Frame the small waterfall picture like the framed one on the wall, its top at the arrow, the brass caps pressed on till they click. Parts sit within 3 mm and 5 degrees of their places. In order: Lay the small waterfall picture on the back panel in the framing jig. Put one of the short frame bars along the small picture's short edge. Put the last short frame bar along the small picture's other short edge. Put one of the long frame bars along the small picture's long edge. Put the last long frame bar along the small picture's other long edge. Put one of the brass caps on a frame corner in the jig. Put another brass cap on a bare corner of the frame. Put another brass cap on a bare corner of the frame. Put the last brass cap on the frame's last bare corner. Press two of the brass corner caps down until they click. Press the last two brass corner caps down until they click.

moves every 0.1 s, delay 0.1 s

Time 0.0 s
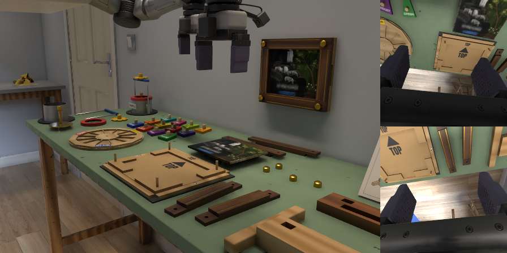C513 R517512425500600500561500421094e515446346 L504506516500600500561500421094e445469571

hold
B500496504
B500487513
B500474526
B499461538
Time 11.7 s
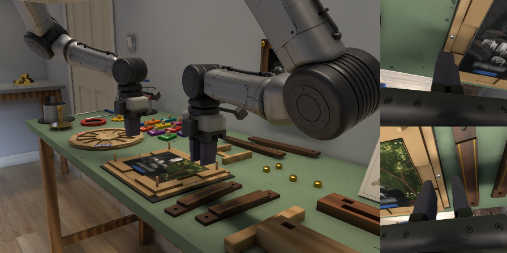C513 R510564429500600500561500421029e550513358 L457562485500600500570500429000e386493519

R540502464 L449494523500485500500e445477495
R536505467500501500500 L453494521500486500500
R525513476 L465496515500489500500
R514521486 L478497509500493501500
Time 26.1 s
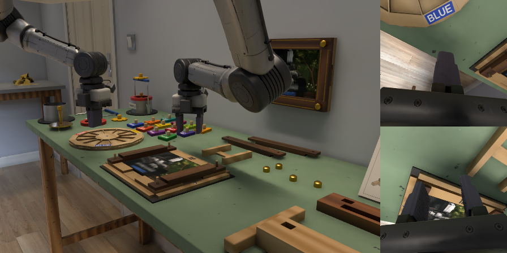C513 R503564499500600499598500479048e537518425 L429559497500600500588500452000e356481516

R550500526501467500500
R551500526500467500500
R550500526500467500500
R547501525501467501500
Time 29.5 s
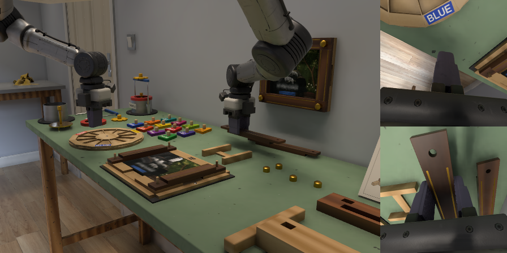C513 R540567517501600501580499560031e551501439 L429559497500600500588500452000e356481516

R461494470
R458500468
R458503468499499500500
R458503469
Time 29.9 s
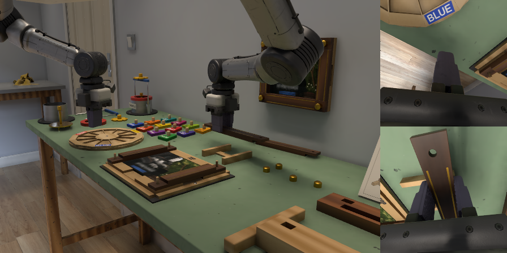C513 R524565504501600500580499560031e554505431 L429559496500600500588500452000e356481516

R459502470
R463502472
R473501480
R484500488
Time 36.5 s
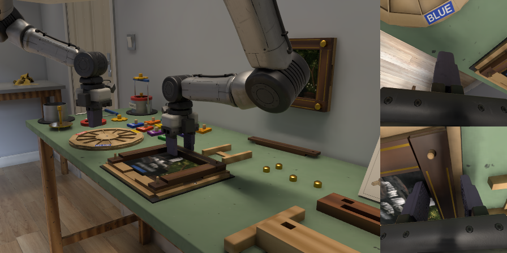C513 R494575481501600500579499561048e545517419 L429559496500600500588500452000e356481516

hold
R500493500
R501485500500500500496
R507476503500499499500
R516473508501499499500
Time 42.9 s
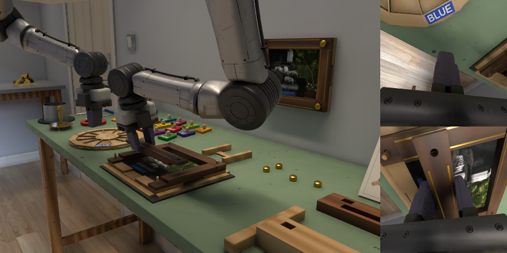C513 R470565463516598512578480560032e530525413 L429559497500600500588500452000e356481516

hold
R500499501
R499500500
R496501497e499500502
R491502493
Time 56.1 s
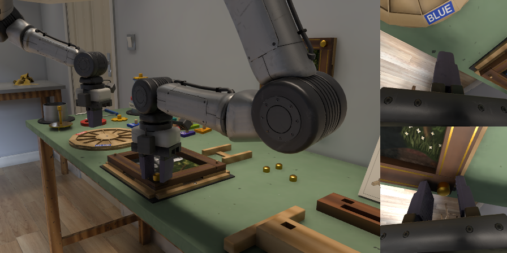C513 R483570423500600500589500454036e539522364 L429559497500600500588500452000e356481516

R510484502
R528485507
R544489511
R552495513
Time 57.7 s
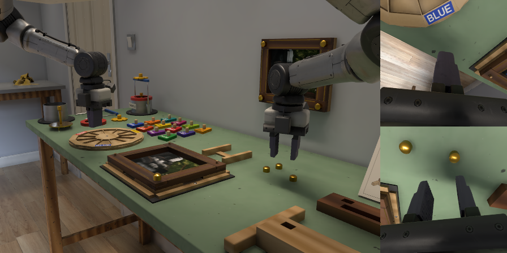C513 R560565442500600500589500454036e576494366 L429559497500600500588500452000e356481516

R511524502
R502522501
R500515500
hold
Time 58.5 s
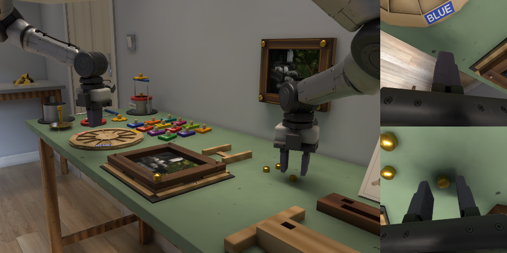C513 R564575443500600500589500454036e574497368 L429559496500600500588500452000e356481516

R500507500
R499510499
R499511499
R499509500500500500472
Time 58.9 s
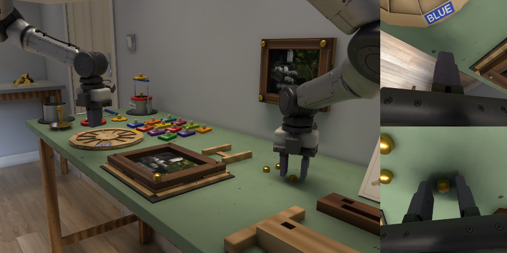C513 R564578443500600500589500454036e573498369 L429559497500600500588500452000e356481516

R500505500
hold
hold
hold
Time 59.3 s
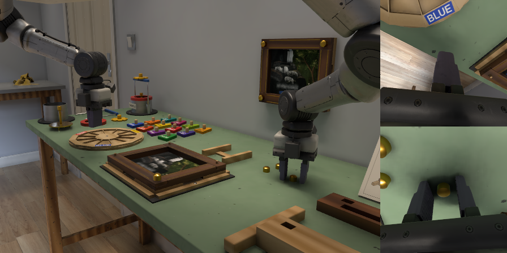C513 R564580443500600500589500454032e572499369 L429559497500600500588500452000e356481516

hold
hold
hold
hold
R500493500
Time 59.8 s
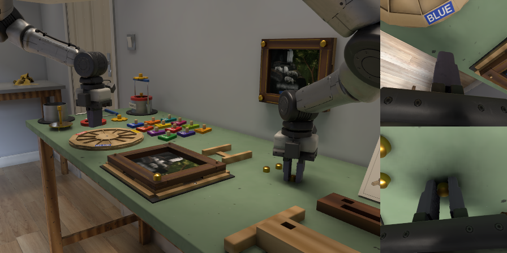C513 R564580443500600500589500454017e572499369 L429559497500600500588500452000e356481516

R500483500
R500470500
R496462501
R481467504
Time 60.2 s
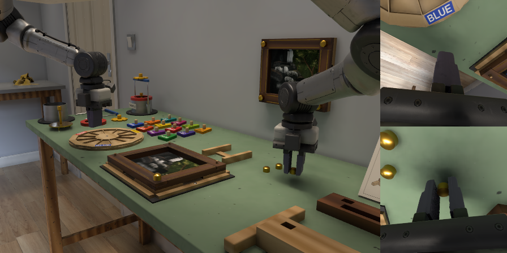C513 R564573443500600500589500454017e574496368 L429559497500600500588500452000e356481516

R464478506
R450489508
R444497509e485522514
R443500509
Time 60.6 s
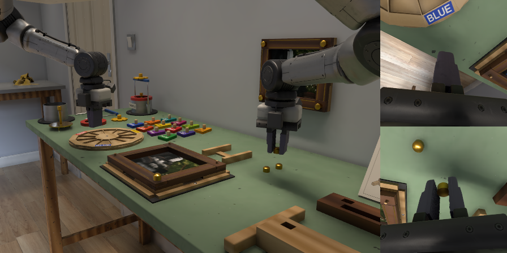C513 R551562445500600500589500454017e574497369 L429559497500600500588500452000e356481516

R445500509
R448501507
R454502506
R469504505
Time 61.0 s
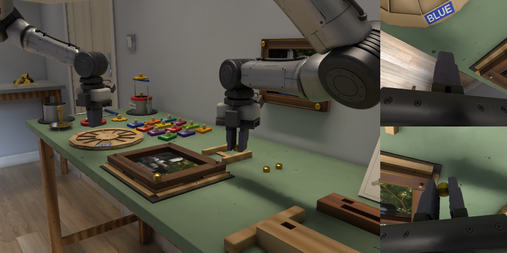C513 R527562448500600500589500453017e564508376 L429559497500600500588500452000e356481516

R483505503
R493504501
hold
hold
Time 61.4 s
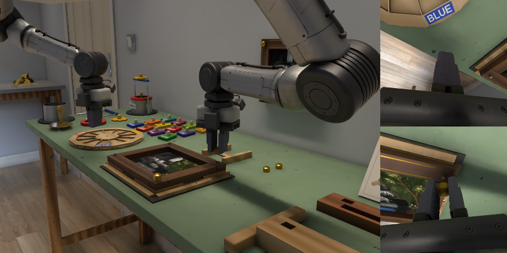C513 R518564450500600500589500453017e559513379 L429559497500600500588500452000e356481516

R501500500
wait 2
R500504500
R500509500
R500510500
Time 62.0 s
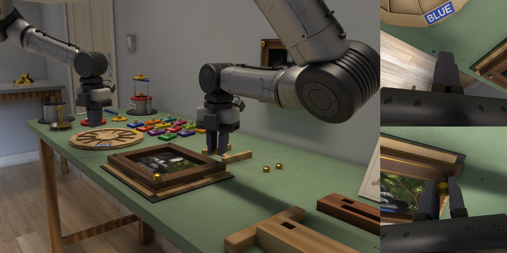C513 R518565450500600500588500453017e558514379 L429559497500600500588500452000e356481516

R500509500
R500508500
R500507500
R500505500
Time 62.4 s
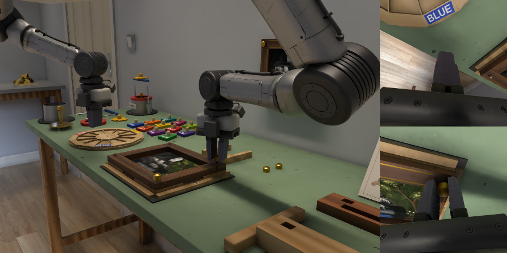C513 R518569450500600500589500454017e557514379 L429559497500600500588500452000e356481516

R500505500
hold
hold
hold
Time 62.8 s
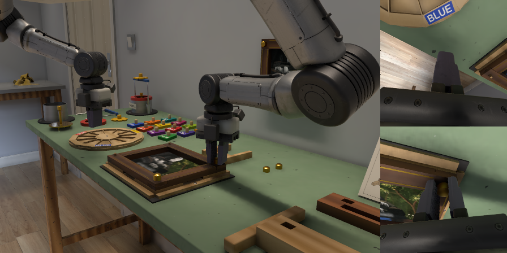C513 R518571450500600500589500453017e557515379 L429559497500600500588500452000e356481516

R500500500500500500519
hold
hold
hold
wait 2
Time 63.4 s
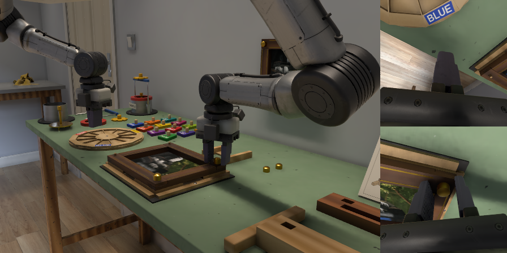C513 R518571450500600500589500453036e557515379 L429559497500600500588500452000e356481516

R500496500
R500489500
R510484503
R527484507
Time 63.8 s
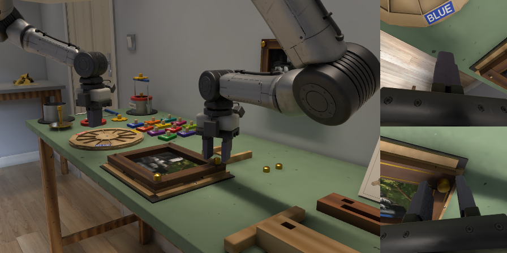C513 R518568450500600500589500453036e557514379 L429559496500600500588500452000e356481516

R542488511
R550495513
R552500513
R550503513
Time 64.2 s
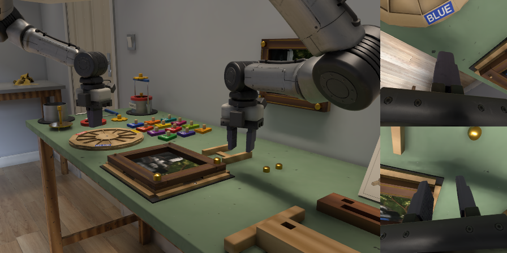C513 R536564454500600500589500454036e565508379 L429559497500600500588500452000e356481516

R540509511
R525519506
R511524503
R502522501
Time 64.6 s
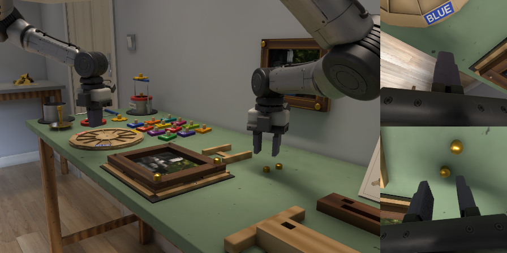C513 R551569458500600499589500454036e569505381 L429559497500600500588500452000e356481516

R500514500
R500506499
hold
R500500500
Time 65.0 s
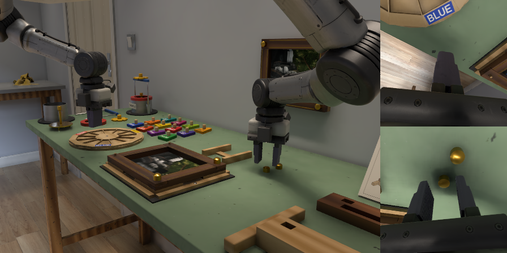C513 R551575458500600500589500454036e567507382 L429559496500600500588500452000e356481516

hold
R500503500
R500507500
R499510499e499501502
R499511499
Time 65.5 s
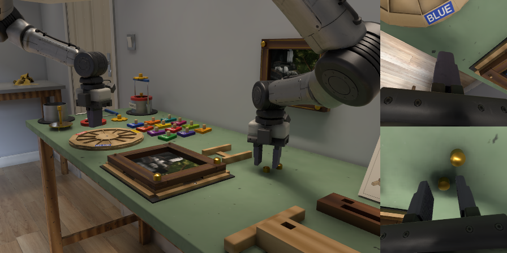C513 R551577458500600500589500454036e567507382 L429559497500600500588500452000e356481516

R500509500501500500472
R500506500
hold
hold
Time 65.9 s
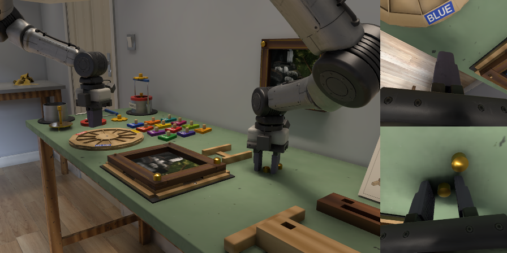C513 R551580458500600500589500454028e566508382 L429559496500600500588500452000e356481516

hold
hold
hold
hold
R500493500
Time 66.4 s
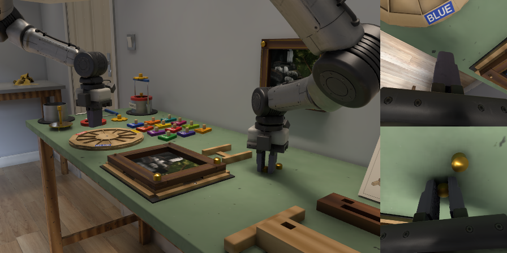C513 R551580458500600500589500454017e566508382 L429559497500600500588500452000e356481516

R500485500
R501474500
R498466501
R487466506
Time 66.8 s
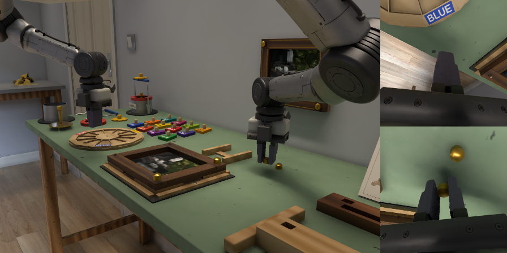C513 R551572458500600501589500453017e568506381 L429559496500600500588500452000e356481516

R475473513
R462485520
R456495524
R453500525
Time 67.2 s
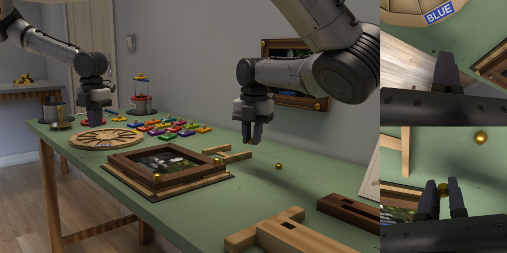C513 R539562464500600500589500454017e567507386 L429559496500600500588500452000e356481516

R453501525
R454501524
R454500524e473514534
R454500525e472511535
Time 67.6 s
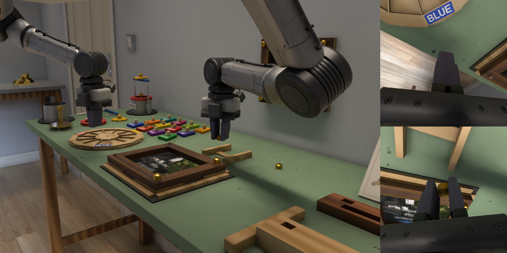C513 R519562475500600500588500453017e555516399 L429559497500600500588500452000e356481516

R454500525
R453500525500499500500
R454500524
R458500522500500500500
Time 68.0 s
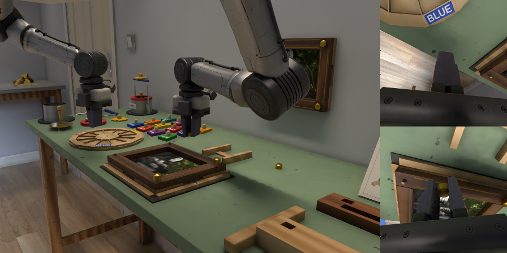C513 R499563485500600500589500454017e542520414 L429559497500600500588500452000e356481516

R465501519
R477504512
R487506506500500500500
hold
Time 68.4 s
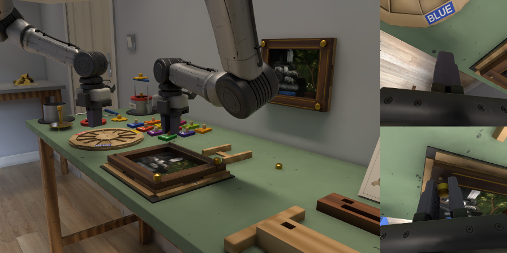C513 R486564492500600500589500454017e530521423 L429559497500600500588500452000e356481516

R499502500
hold
hold
R500504500
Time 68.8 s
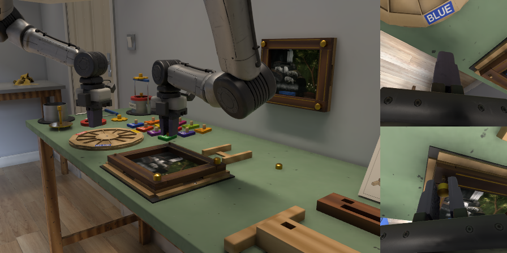C513 R485565492500600500589500454017e529521424 L429559496500600500588500452000e356481516

R500508499
R499509499
R500508499
R500508500
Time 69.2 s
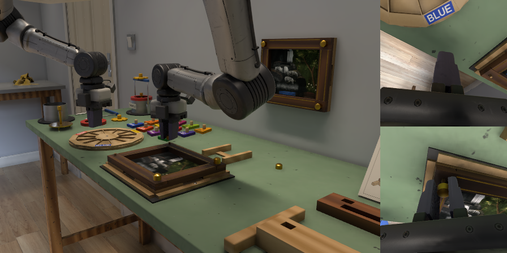C513 R485568492500600500589500454017e528522423 L429559496500600500588500452000e356481516

R500507500
R500505500
R500504500
R500503500
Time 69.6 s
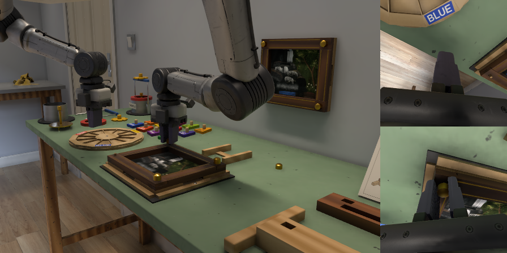C513 R485570492500600500589500454017e528522423 L429559497500600500588500452000e356481516

hold
hold
hold
R500500500500500500519
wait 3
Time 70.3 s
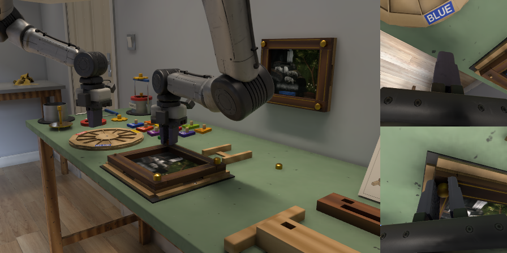C513 R485571492500600500589500454017e528522423 L429559497500600500588500452000e356481516

hold
hold
hold
hold
R500496500
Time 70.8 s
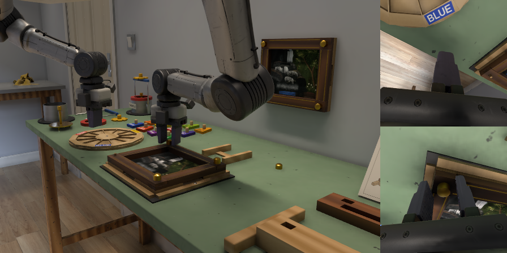C513 R485571492500600500589500454036e528522423 L429559497500600500588500452000e356481516

R500489500
R509484497e513497498
R524484491
R540488485
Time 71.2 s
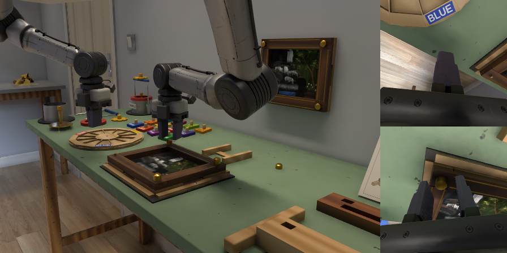C513 R488566491500600500589500454036e530522423 L429559497500600500588500452000e356481516

R548495481
R551499480
R552500481
R552500481
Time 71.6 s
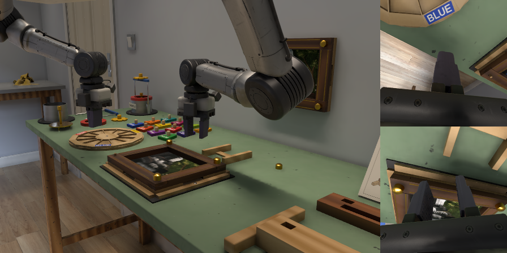C513 R508564483500600500589500454036e544520413 L429559496500600500588500452000e356481516

R551501481e533485473
R551501481
R552500481
R552500481
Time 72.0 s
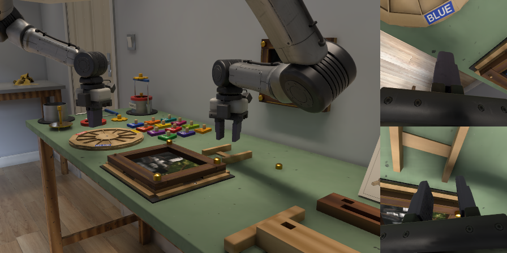C513 R530564476500600500589500454036e558514401 L429559497500600500588500452000e356481516

R552500481
R550501482
R547503482
R537510486
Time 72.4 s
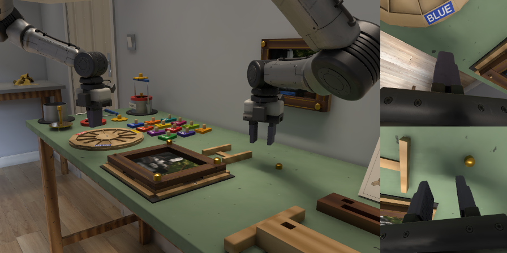C513 R552564468500600500589500454036e568506390 L429559497500600500588500452000e356481516

R523519491
R510524496
R502522499
R500514500
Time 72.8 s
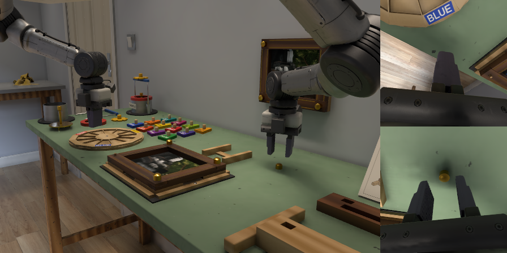C513 R561572464500600500589500454036e570504386 L429559497500600500588500452000e356481516

R500506500
hold
hold
hold
R499505500
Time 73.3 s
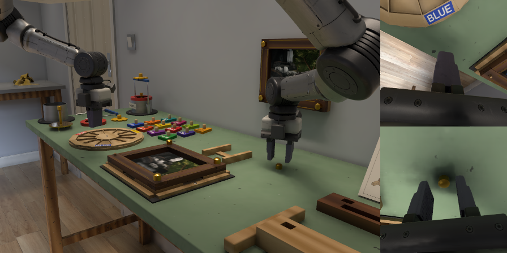C513 R561574464500600500589500454036e569505386 L429559497500600500588500452000e356481516

R499510499
R499512498
R500511498500500500472
R500507500
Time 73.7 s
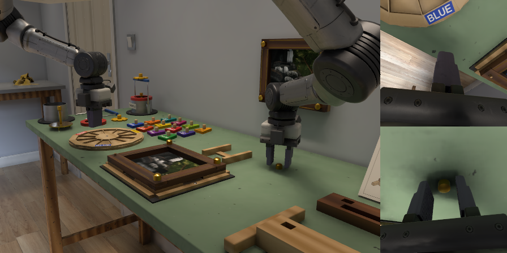C513 R560578463500600500589500454036e568506386 L429559497500600500588500452000e356481516

R500503501
hold
R500500500
hold
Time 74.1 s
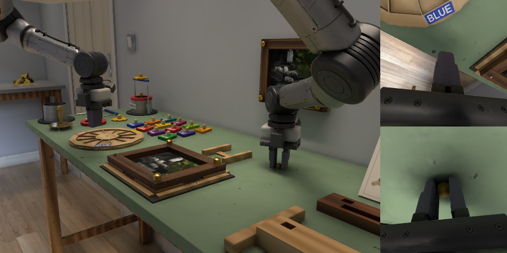C513 R560580464500600500589500454017e567507387 L429559497500600500588500452000e356481516

hold
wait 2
R500493500
R500485500
R500473500
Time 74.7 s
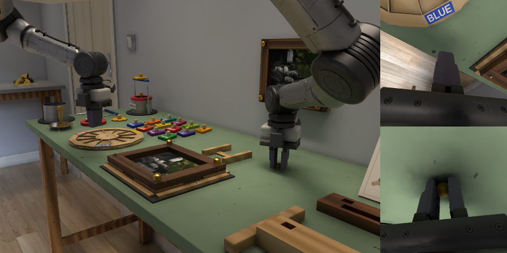C513 R560579464500600500589500454017e567507387 L429559497500600500588500452000e356481516

R497465500
R485466500
R470474501e502499502
R456487501499500501500e494507507
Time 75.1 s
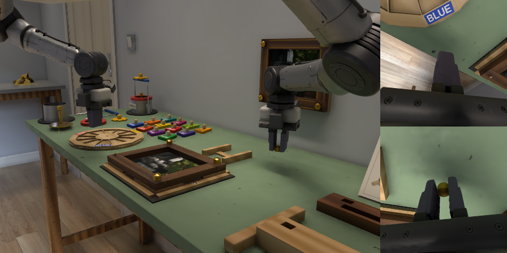C513 R558566464500600500589500454017e570504385 L429559496500600500588499452000e356481516

R449496502
R446500501
R446500501
R447500501
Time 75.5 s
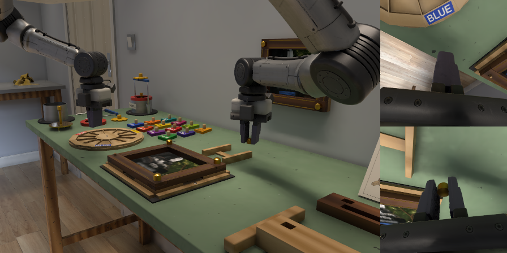C513 R537562464500600499589500454017e565509388 L429559497500600500588500452000e356481516

R447500501
R446500501
R447500502
R447499502
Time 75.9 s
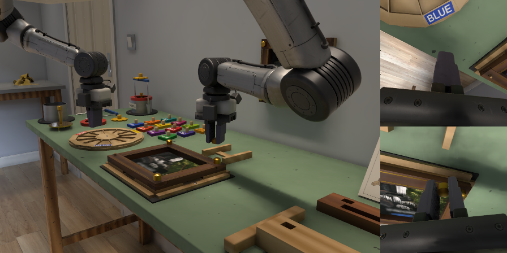C513 R515562464500600499589500454017e554517394 L429559497500600500588500452000e356481516

R447499501
R446500501
R446500501e466512517
R447500501
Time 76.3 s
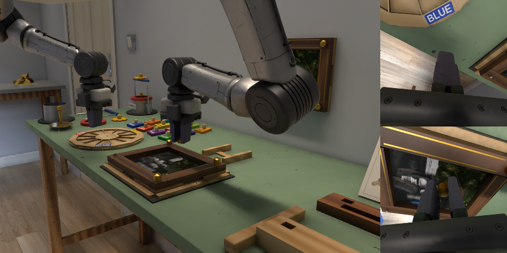C513 R492562465500600499589500454017e540524400 L429559496500600500588500452000e356481516

R448500502
R447500501
R447499501
R452500501
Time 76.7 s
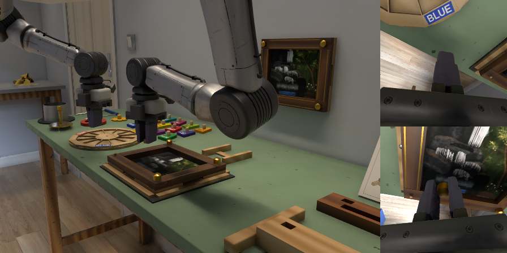C513 R469562466500600499589500454017e524528407 L429559497500600500588500452000e356481516

R459500501
R472503500e480500508
R484505500
R495504500
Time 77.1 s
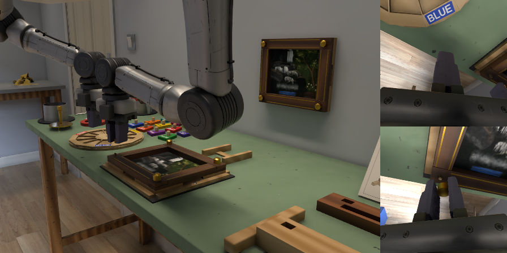C513 R451562466500600499589500454017e510529411 L429559497500600500588500452000e356481516

hold
hold
hold
R501505500
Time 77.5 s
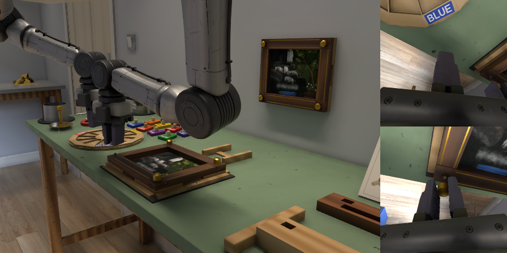C513 R450563466499600499589500454017e510529411 L429559496500600500588500452000e356481516

R501509500500500499500
R500511499
R500510499501500500500
R500509499
